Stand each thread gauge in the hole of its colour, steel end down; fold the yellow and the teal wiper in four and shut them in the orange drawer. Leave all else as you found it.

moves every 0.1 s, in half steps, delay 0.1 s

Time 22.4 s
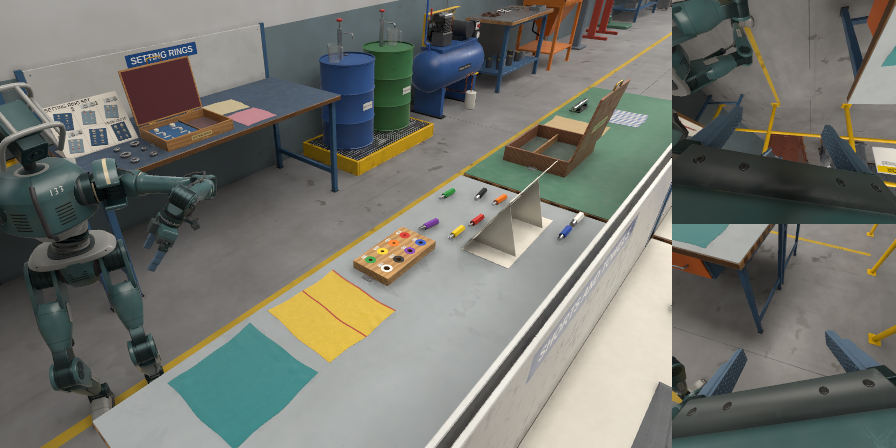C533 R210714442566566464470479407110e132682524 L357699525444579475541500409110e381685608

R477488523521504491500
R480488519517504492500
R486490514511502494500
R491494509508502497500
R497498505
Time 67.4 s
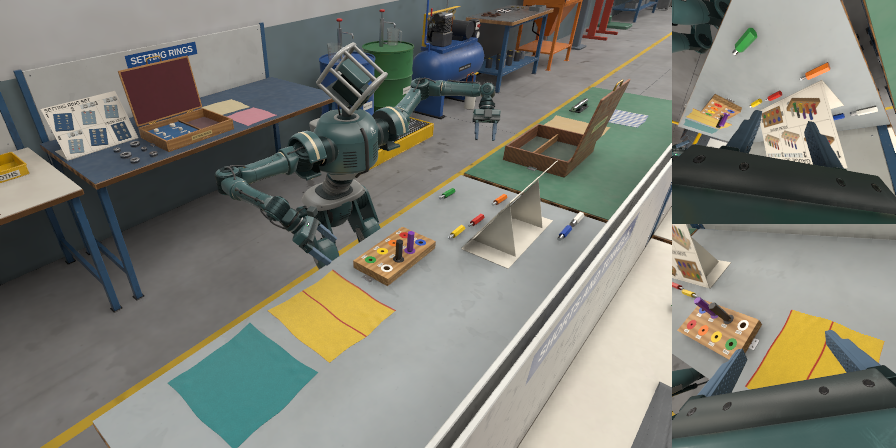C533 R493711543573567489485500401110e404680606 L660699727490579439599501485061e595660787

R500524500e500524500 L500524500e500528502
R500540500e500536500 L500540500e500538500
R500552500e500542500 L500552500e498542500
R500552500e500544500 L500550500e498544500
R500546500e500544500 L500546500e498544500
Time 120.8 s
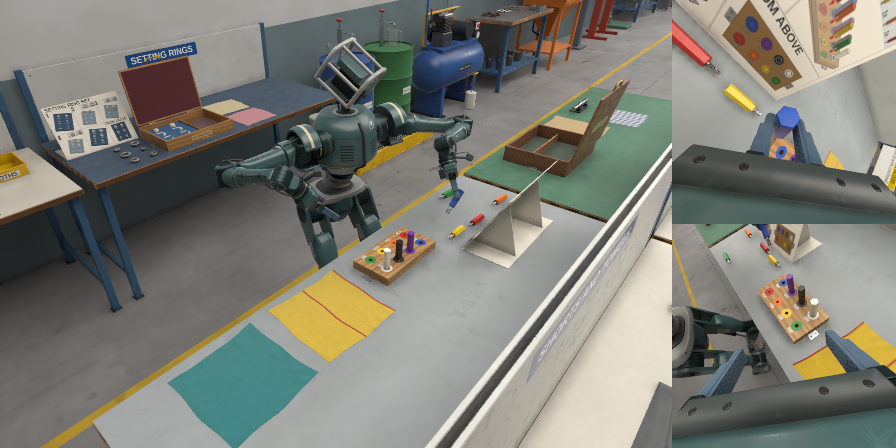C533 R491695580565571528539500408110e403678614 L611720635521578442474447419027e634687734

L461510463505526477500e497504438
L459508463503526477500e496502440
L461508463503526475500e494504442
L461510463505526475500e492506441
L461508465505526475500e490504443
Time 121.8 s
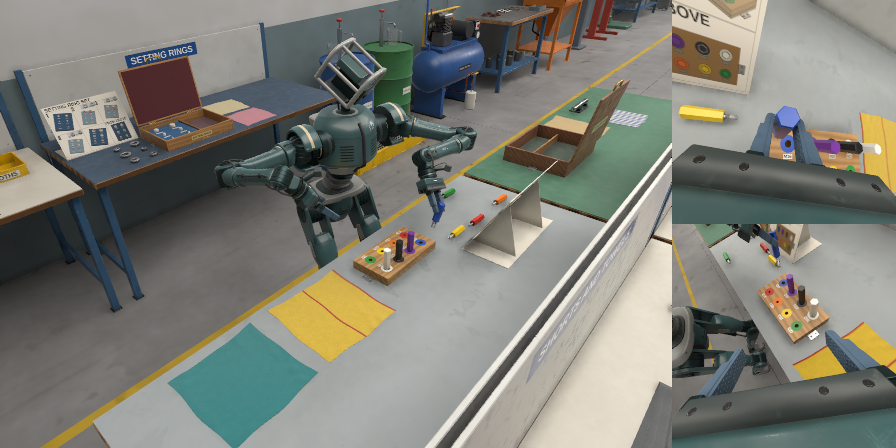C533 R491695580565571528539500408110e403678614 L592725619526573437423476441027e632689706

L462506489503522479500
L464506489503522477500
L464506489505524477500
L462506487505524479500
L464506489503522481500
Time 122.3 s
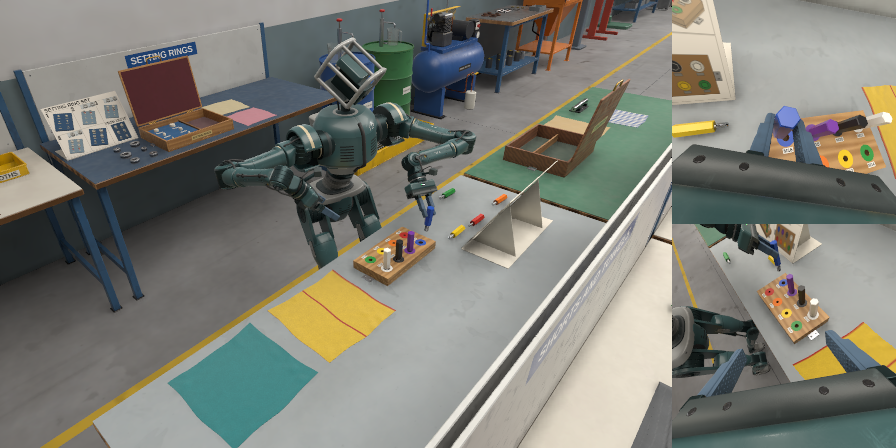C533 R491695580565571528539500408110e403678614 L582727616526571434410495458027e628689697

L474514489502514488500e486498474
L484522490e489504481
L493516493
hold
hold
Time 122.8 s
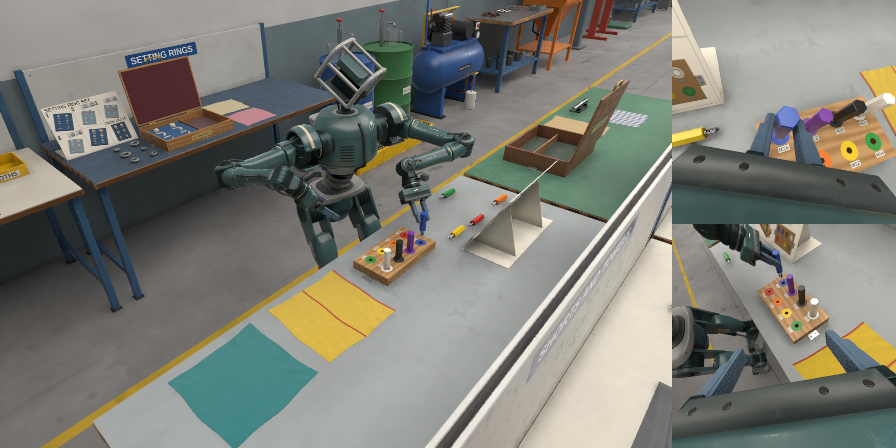C533 R491695580565571528539500408110e403678614 L577730613526570434406502465027e625690691

L500500502
L500502500
L495512497
L493520493
L493516495
hold
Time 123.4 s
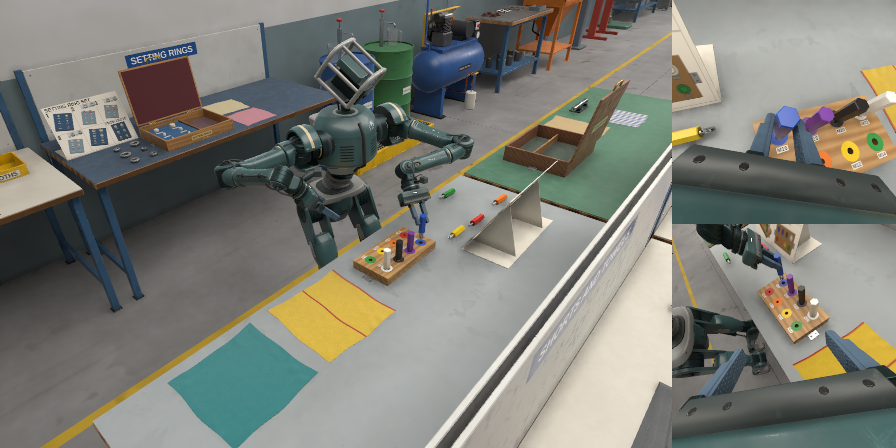C533 R491695580565571528539500408110e403678614 L576733612526570434406502465027e625691690

hold
hold
L500502500498500500500
L500506498
L500508498496500499500
L502508500
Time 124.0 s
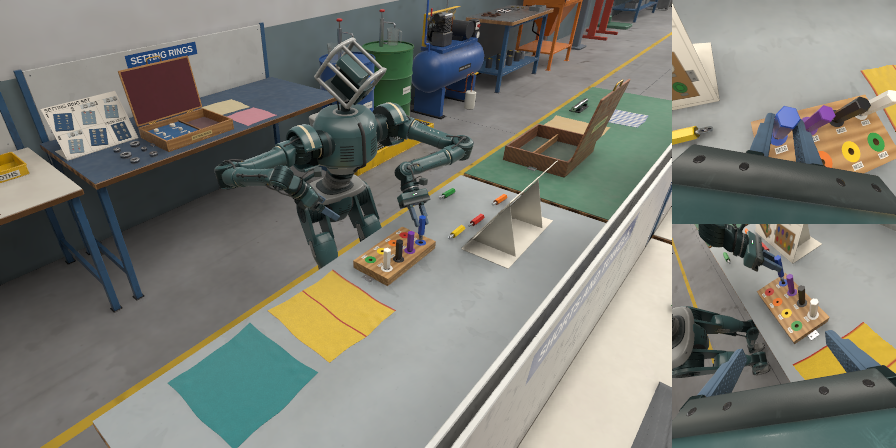C533 R491695580565571528539500408110e403678614 L576734612526569433406501465027e624692690

L500506500
L500506500
L500504500
L500504500
L500504500
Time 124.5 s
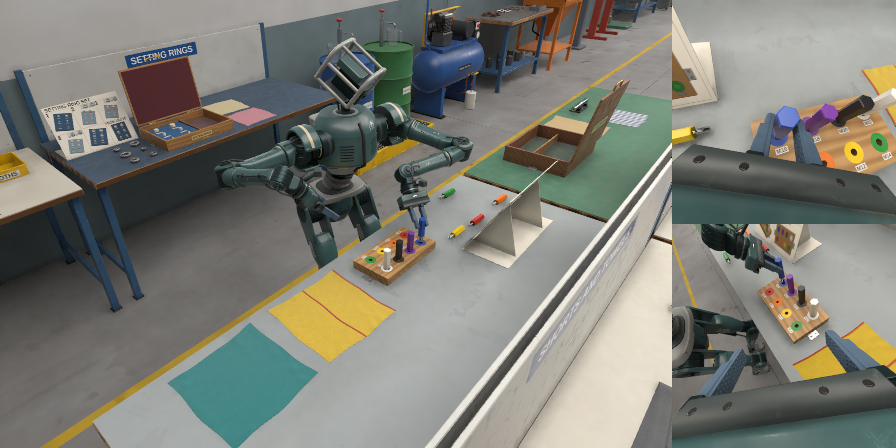C533 R491695580565571528539500408110e403678614 L576736612527568432406502465027e624694690

L500506500
L500508500
L500508500
L500510500
L500514502
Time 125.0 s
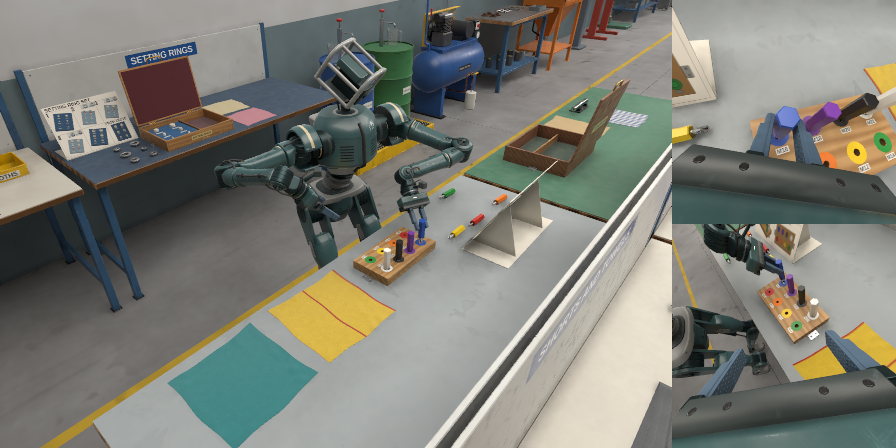C533 R491695580565571528539500408110e403678614 L576738612527568432406502465027e624695690

L500516502
L500516500
L500514500e500502500
L498512500
L500506500
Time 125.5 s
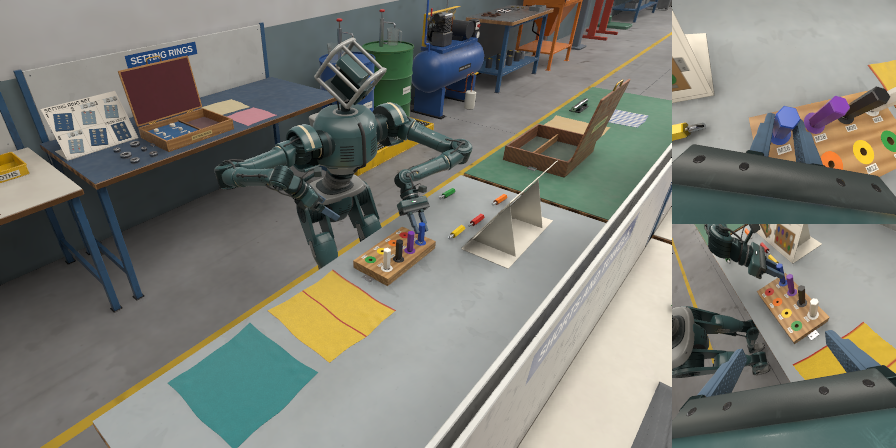C533 R491695580565571528539500408110e403678614 L576742612527568432406502465027e624697691

hold
L500500500
hold
L500500500500500500519
hold
hold
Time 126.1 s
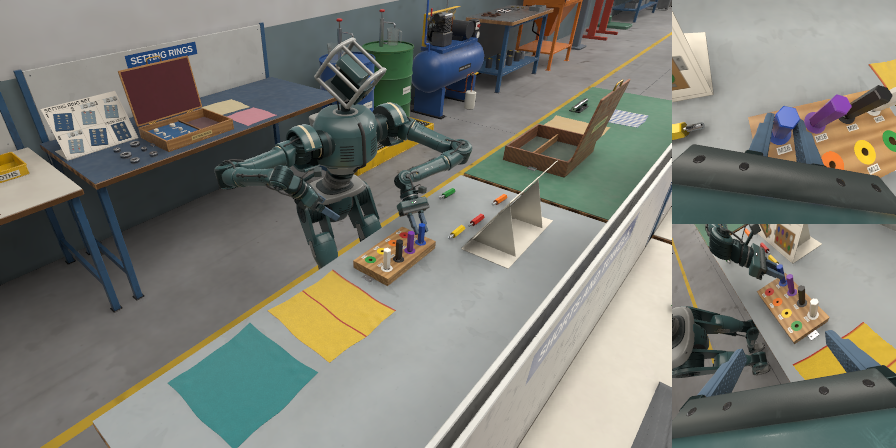C533 R491695580565571528539500408110e403678614 L576743612527568432406502465032e624697690

hold
hold
hold
hold
hold
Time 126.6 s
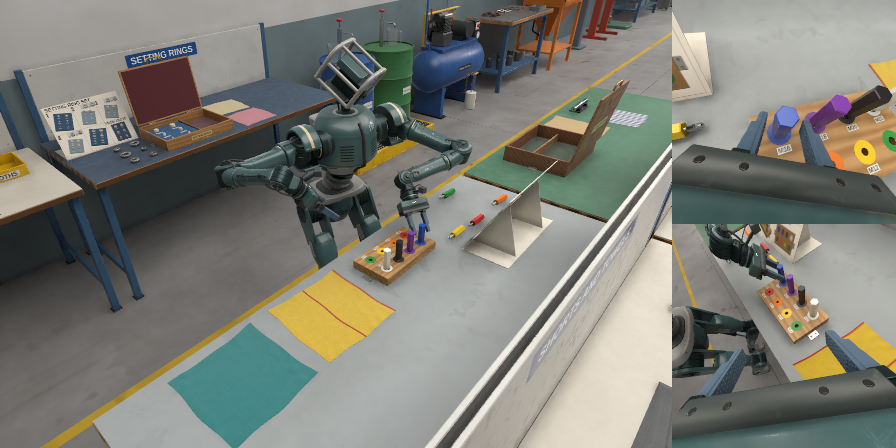C533 R491695580565571528539500408110e403678614 L576743612527568432406502465046e624697691

L494486517
L488472532
R500500500 L485462540
L489462540500498502515
L506458544503492508500e517478522
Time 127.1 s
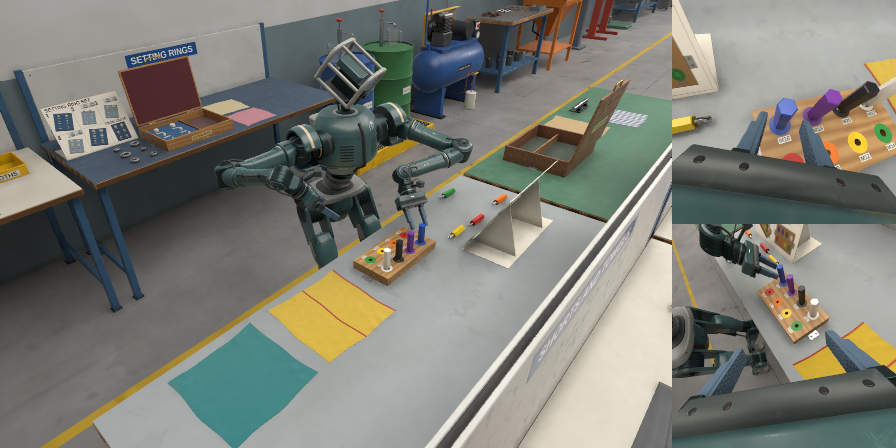C533 R491695580565571528539500408110e403678614 L574738617526568432406502465046e625695692

L523452551504486514500e526468539
L532446554504484518500
L531450552504484518500
L521468531
L508488511503496504500
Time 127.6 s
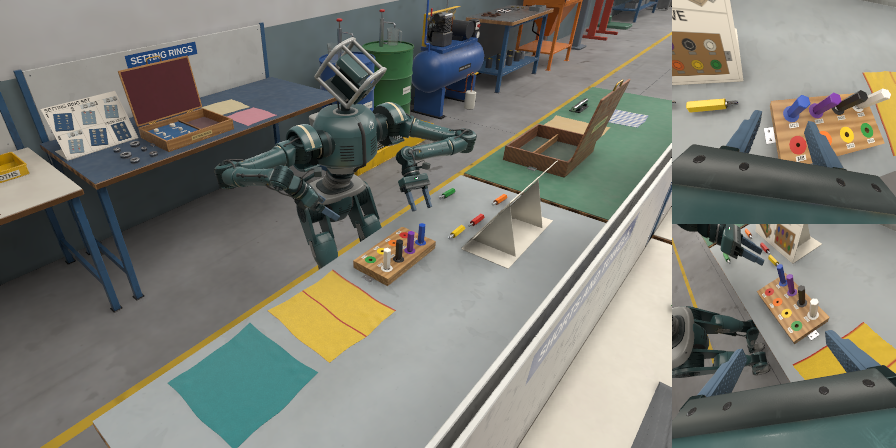C533 R492695580565571528539500408110e403678614 L579726630525573436411492455061e630689702

hold
hold
L519504509503490510500
L539506517505480522500
L549506521506474527500
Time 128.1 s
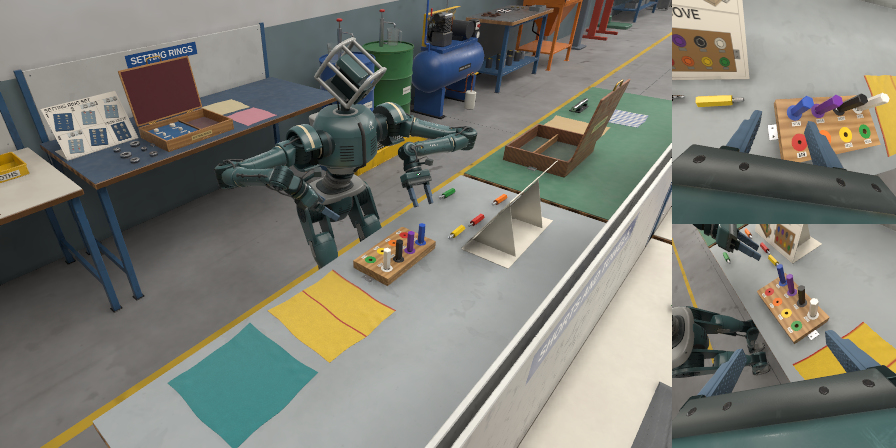C533 R491695580565571528539500408110e403678614 L581724632525575439413489452061e632688705

L547508522508474527500
L545506520508474527500
L545506520508474527500
L545506522508476525500
L545506522508476525500
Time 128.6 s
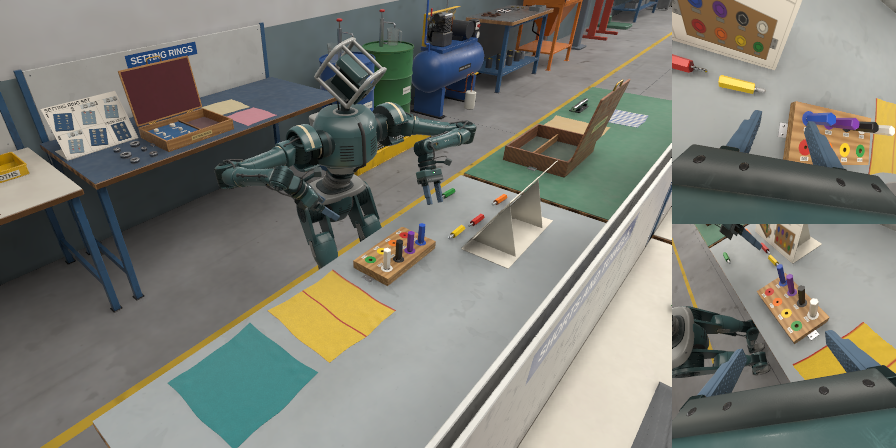C533 R491695580565571528539500408110e403678614 L593726638518584448432473432061e634688721

L545506520508474527500
L545506520508474527500
L545506520508476525500
L545504520508476525500e498488541
L545504520508474527500e497486539
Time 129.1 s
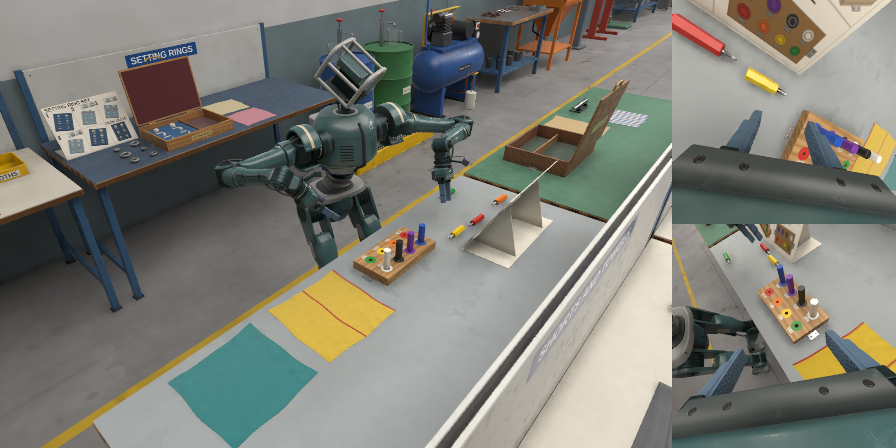C533 R491695580565571528539500408110e403678614 L605727644507590457456464418061e635686734

L542504524508474527500
L530508544508474525500
L515510563508476525500
L506510576508476525500
L506510576508476525500
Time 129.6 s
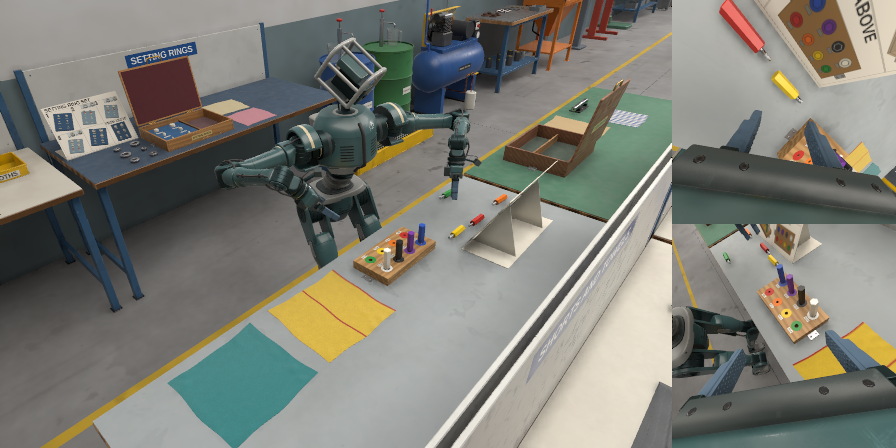C533 R492695580565571528539500408110e403678614 L613729653494593463485462409061e632683747

L506510576508476525500
L504510574508478525500
L506510574508478525500
L506510574508476525500
L506508576508476525500
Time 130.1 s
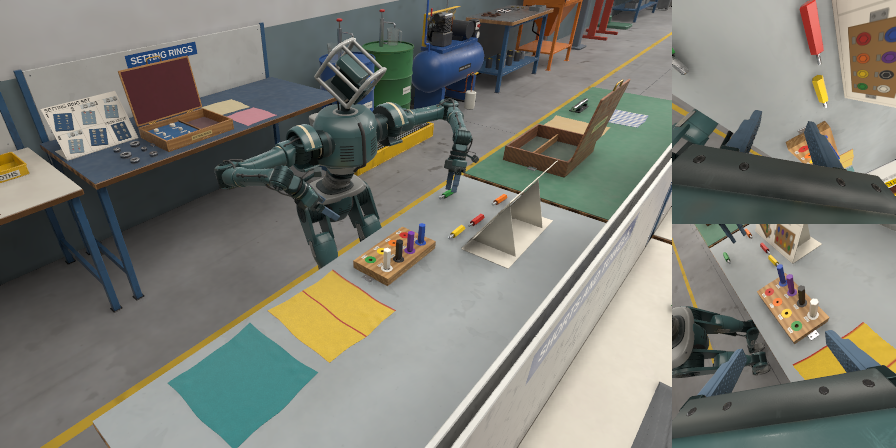C533 R491695580565571528539500408110e403678614 L615732673481592466513468406061e624678767

L504510576508476527500
L506510574508476525500
L508510574508476525500e453480551
L506508574508476525500e454486545
L506510572508478525500
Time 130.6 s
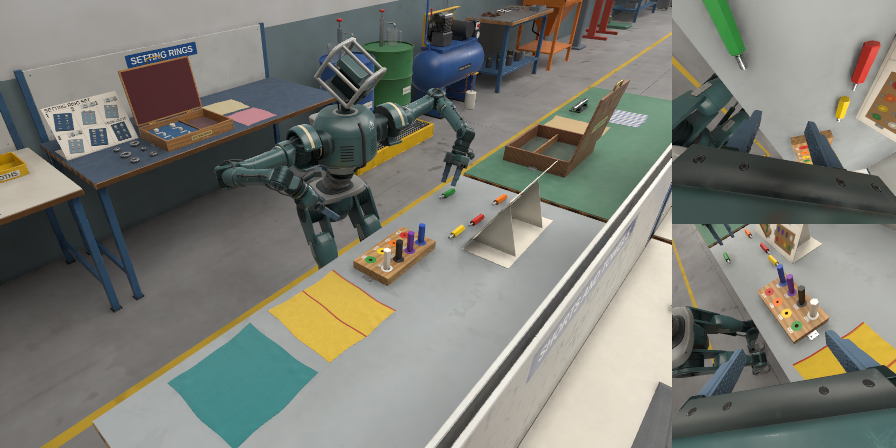C533 R491695580565571528539500408110e403678614 L616734693467588465540479411061e612670782

L515528563507480521500
L521546552506484517500
L526556545504486516500
L526556545504488516500
L526556545504488516500
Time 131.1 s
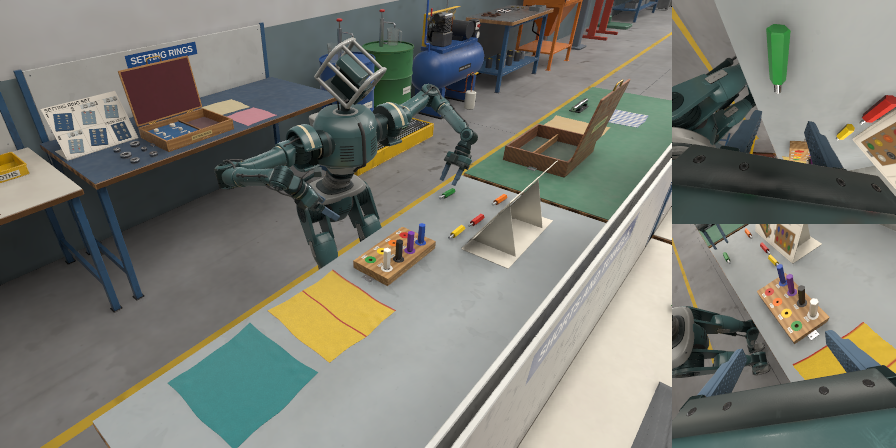C533 R491695580565571528539500408110e403678614 L620742708457582462557492418061e606668787

L524552541506488513500
L516532526503492508500
L505512509
hold
hold
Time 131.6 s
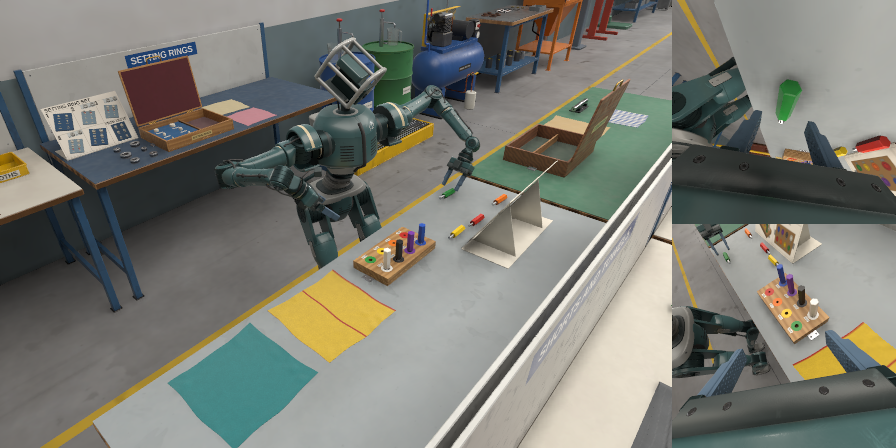C533 R492695580565571528539500408110e403678614 L625753716453579460564500423061e608669785

L500516502500496500500
L503532504500494500500
L503542506502494500500
L503538504502496500500
L503524504
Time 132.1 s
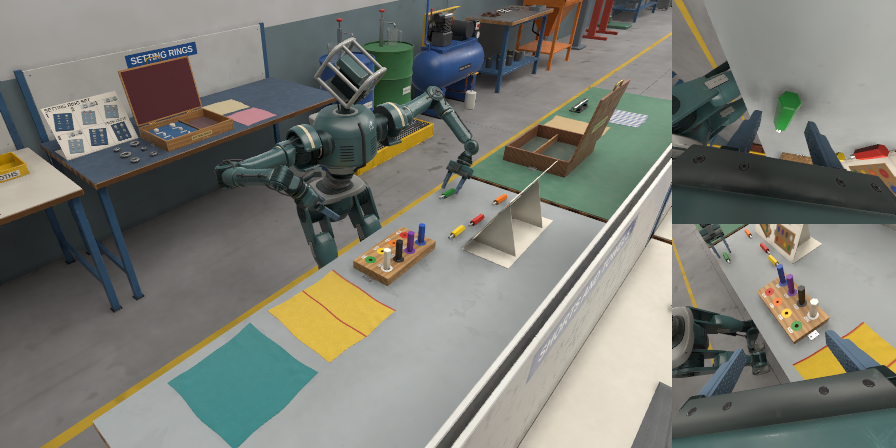C533 R491695580565571528539500408110e403678614 L625758717454579459566500425061e610670784

L500510502500498498500
hold
hold
L500498500500500500460
L500498500500500500460
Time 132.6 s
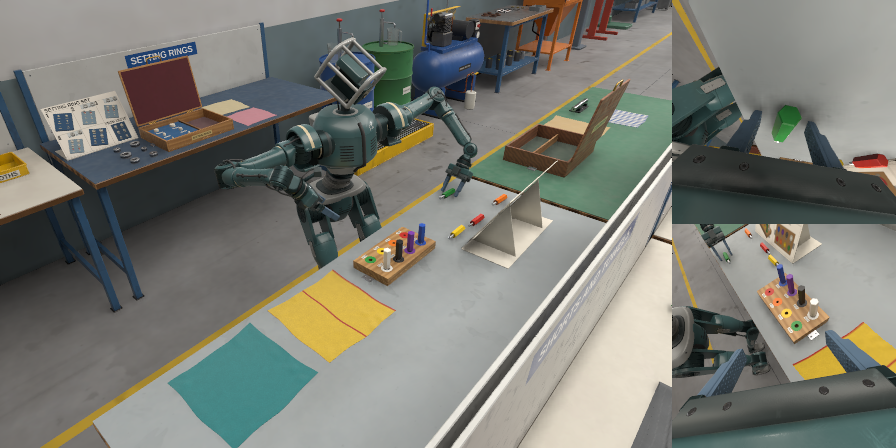C533 R491695580565571528539500408110e403678614 L625761717455579459568500426061e611671783

L500500500500500500460
L500500500500500500460
L500500500500500500460
L500500500500500500467
hold
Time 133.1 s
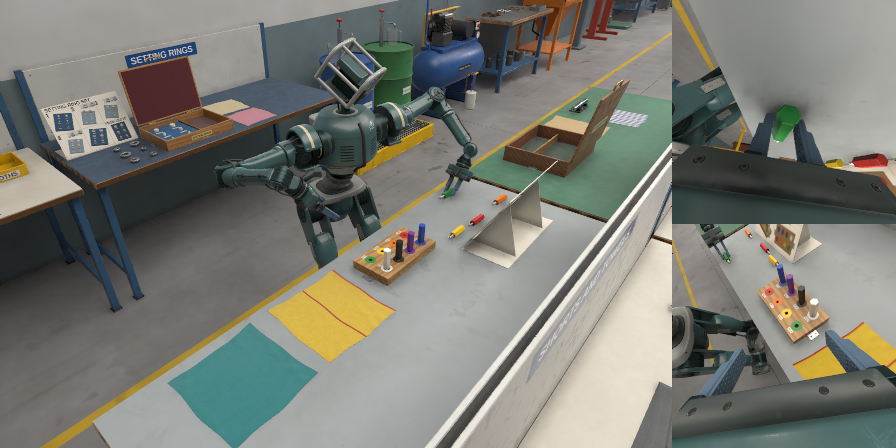C533 R492695580565571528539500408110e403678614 L625761717455579459568500426027e611670783

hold
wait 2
L500476498
L500452498
L500438500e473488522
L499440496498502500500e476494519
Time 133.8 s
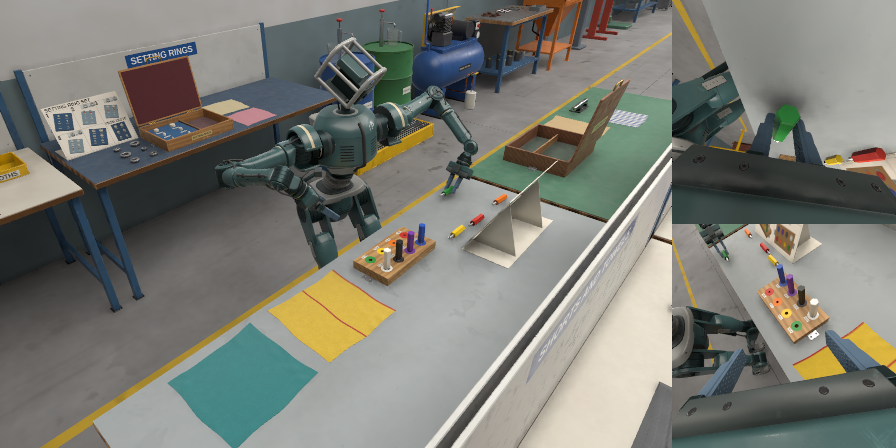C533 R492695580565571528539500408110e403678614 L625756717455580459568500426026e609669785

L498452470495510491500
L492464441493518481500
L488472425491522477500
L488474425491524477500
L488472425490524475500
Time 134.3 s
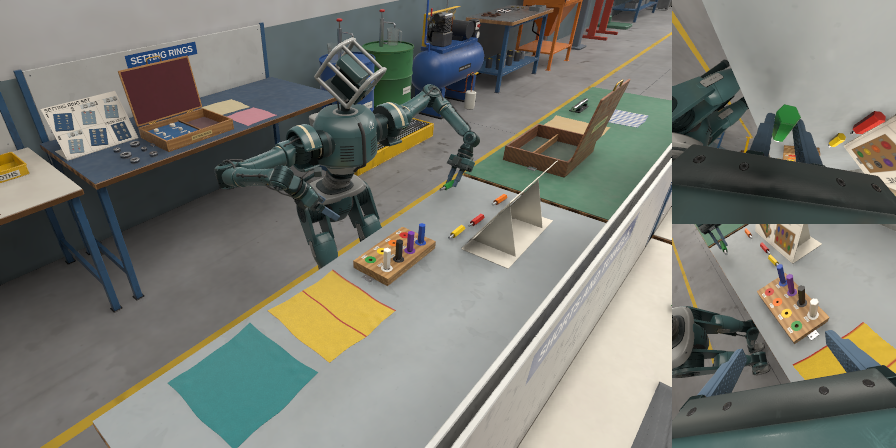C533 R491695580565571528539500408110e403678614 L624745707460583461559490420026e607669786

L488472425490522475500
L488472425489522475500
L487472423489524475500
L487472423490524475500
L488470425490524475500
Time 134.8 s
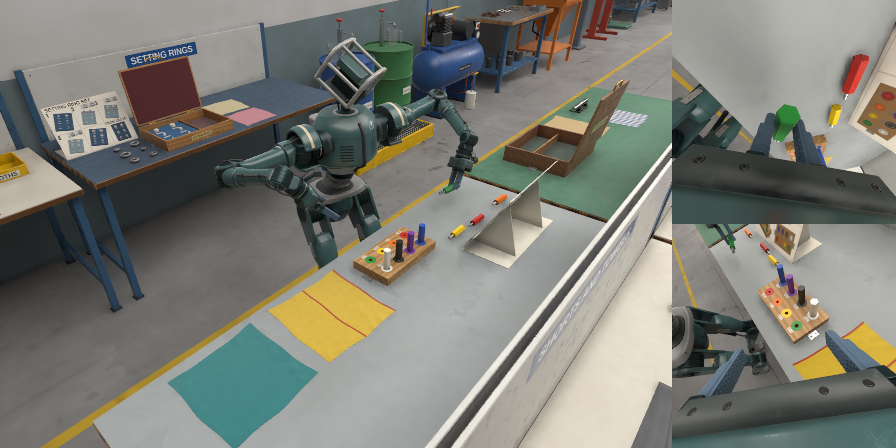C533 R491695580565571528539500408110e403678614 L621738688471587461536472411026e615672779

L490470425490524475500
L490472425491522477500
L487472423491522477500
L487470423490522475500
L488470425490524475500
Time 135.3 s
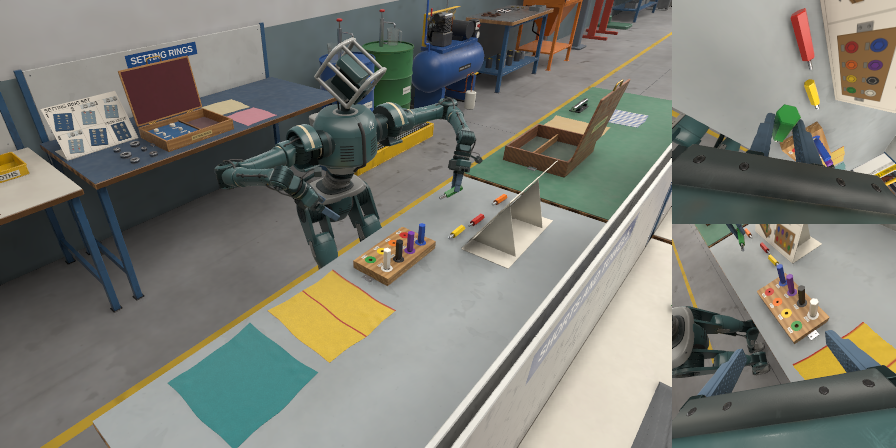C533 R492695580565571528539500408110e403678614 L618731668483590459509461409026e625678765

L486472427490524475500
L472478441490524475500
L452484456490524475500
L443488466490524475500e514502456
L441490466489524475500
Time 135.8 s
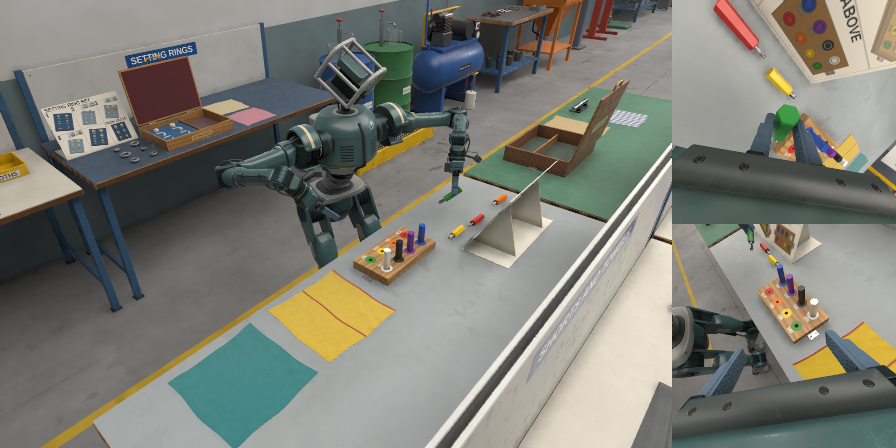C533 R492695580565571528539500408110e403678614 L612724651494589455480455413026e632683749

L443490466490524475500
L441490466490524475500
L443488466490524475500
L441488466490524475500
L441488468490524475500
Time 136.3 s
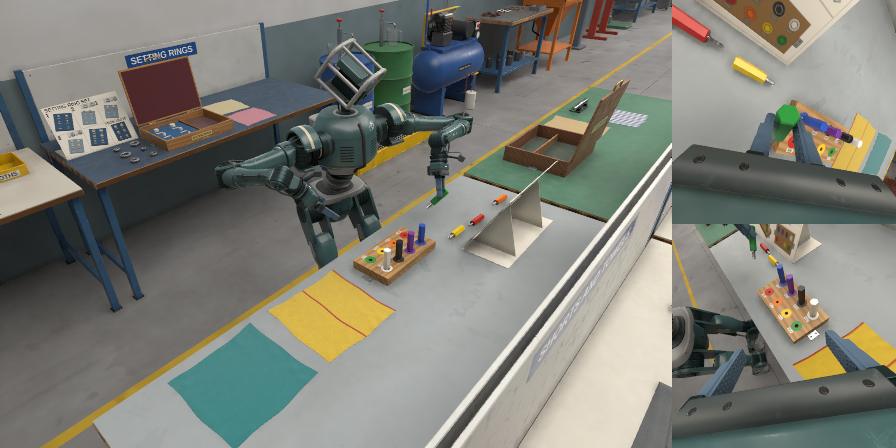C533 R492695580565571528539500408110e403679614 L597722642504585448452456424026e635684733

L441488466490524475500
L441488466490524475500
L441488466490524475500
L441488466490524475500
L441488466490524475500
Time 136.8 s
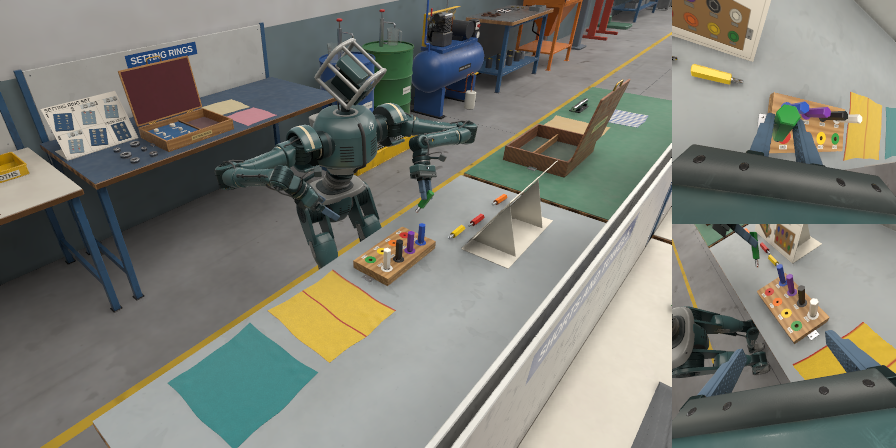C533 R492695580565571528539500408110e403679614 L581719633512579440428465440026e634686712

L441488466490524475500e473488421
L440490464490524475500e465482420
L435500452493520479500
L429510439494516485500
L424516432494514487500
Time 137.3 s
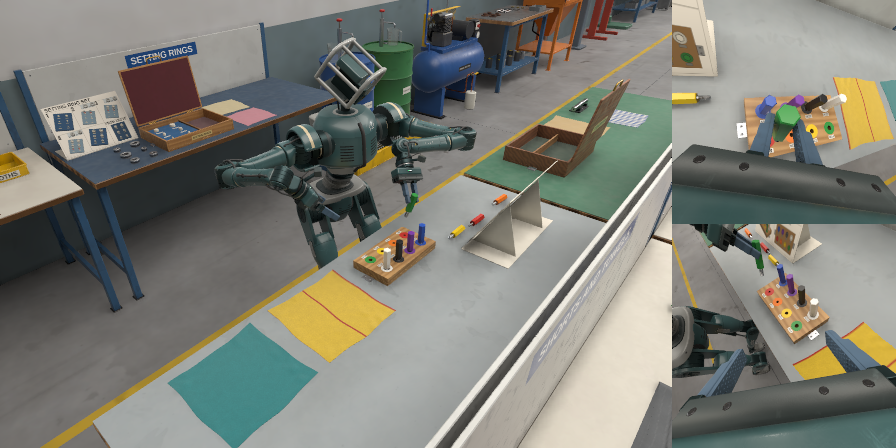C533 R491695581565571528539500408110e403678614 L566717623515571431411479459026e626684690

L424516434494514487500e434506418
L424516434494514485500e429498423
L424516434494514485500e428500431
L424516434494514487500e427502439
L424516434496514486500e426502446
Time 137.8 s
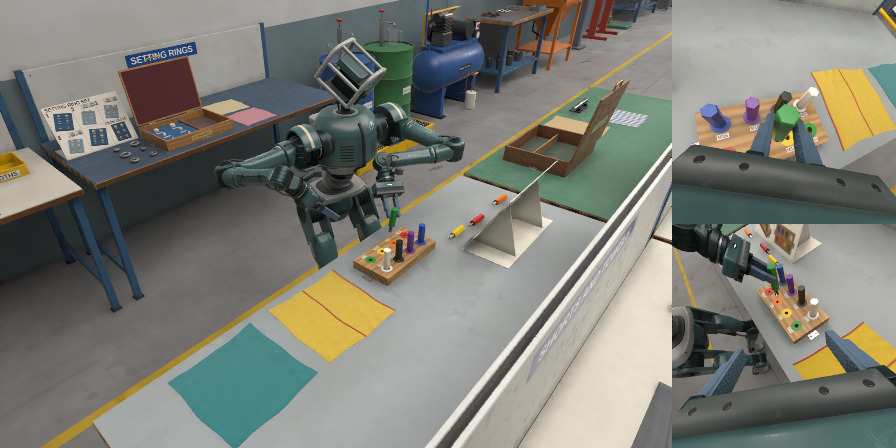C533 R491695580565571528539500408110e403678614 L546721605516566426405490471026e609685669

L426516434494514487500e425500452
L431518437494512489500e428500460
L452526456497508492500e448510475
L477532479e472520490
L493524495e494514499
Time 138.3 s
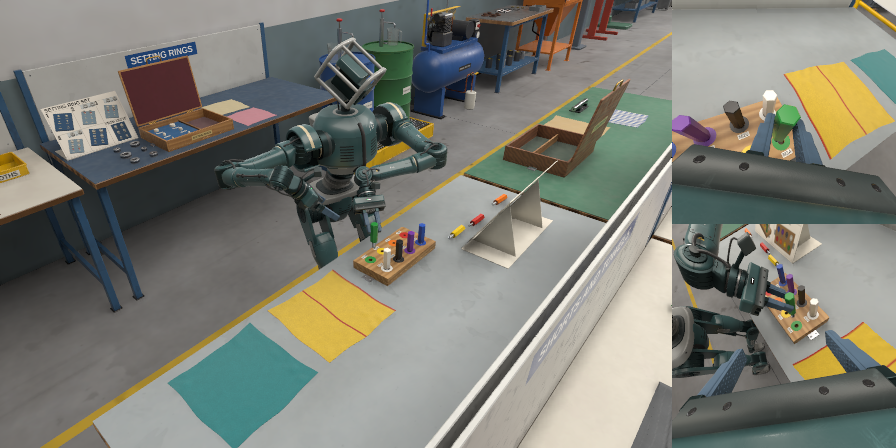C533 R491695580565571528539500408110e403678614 L529726588515561422402501481026e591686657

hold
hold
hold
L497516494
L493530491
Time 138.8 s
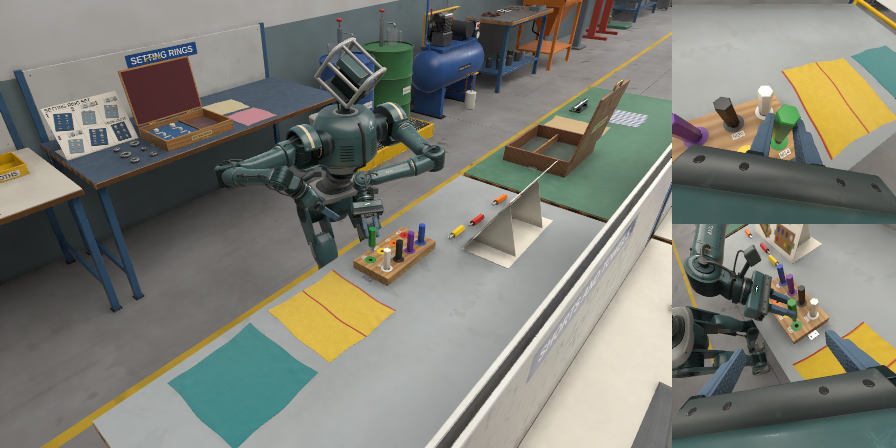C533 R491695580565571528539500408110e403678614 L528729588515561422402500482026e590688657

L493526495
hold
hold
hold
L500504498
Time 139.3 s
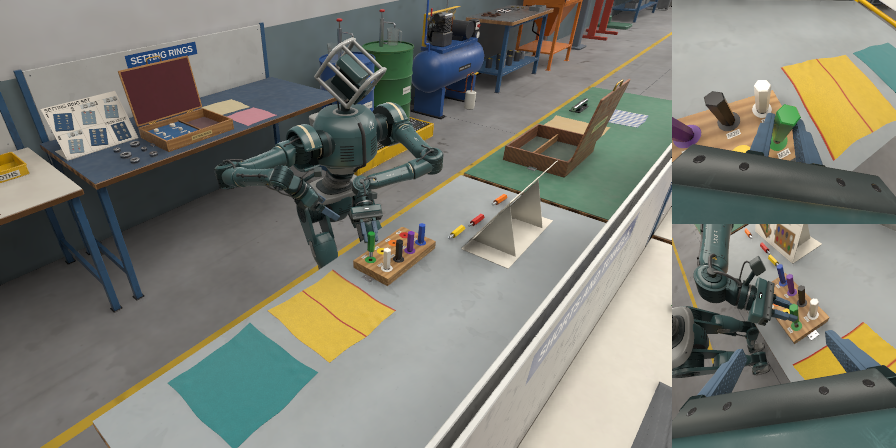C533 R492695580565571528539500408110e403678614 L527734587515561422402500482026e588690656

L500506498
L498508498
L498508500
L498506500
L500504500
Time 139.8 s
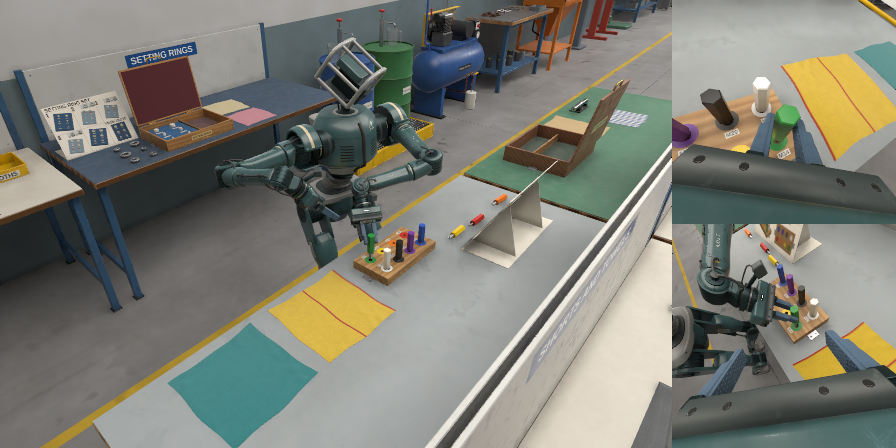C533 R491695580565571528539500408110e403678614 L527736586515561422402500482026e587691656

L500504500
L500504500
L500506500
L500506500
L500508500
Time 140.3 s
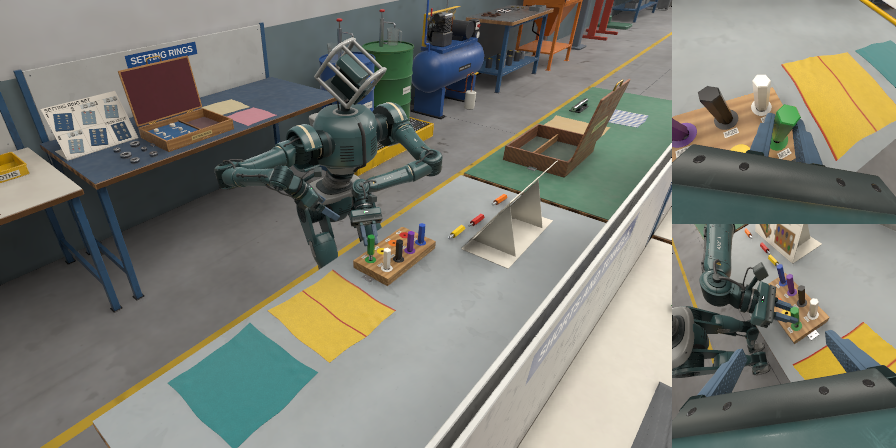C533 R491695580565571528539500408110e403678614 L527737586515561422402500482026e587692656

L500508500
L498512500
L500514500
L500514502
L500514502
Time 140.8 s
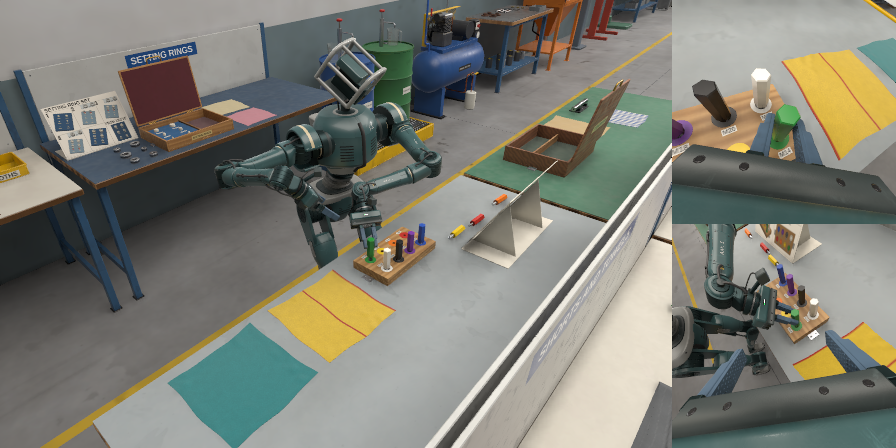C533 R491695580565571528539500408110e403678614 L527740586515561422402500482026e587694657

L500514500e496502499
L500514500
hold
hold
hold
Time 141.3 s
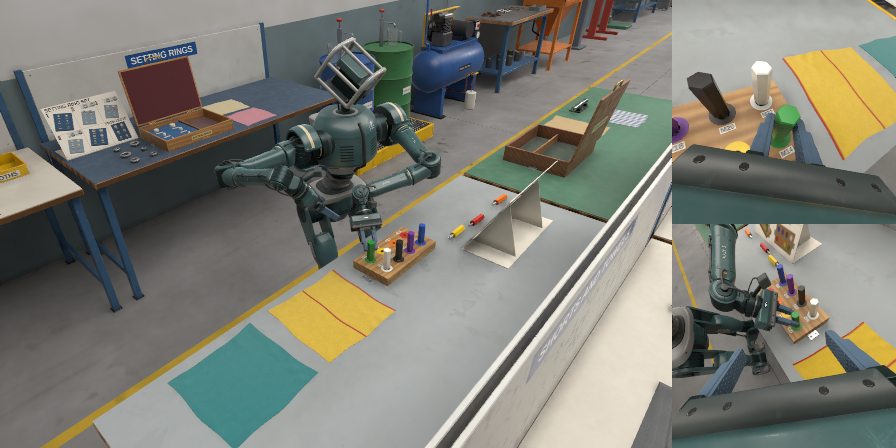C533 R491695580565571528539500408110e403678614 L527743586515561422402500482026e587695657

L500502500502500500519
hold
hold
hold
hold
hold
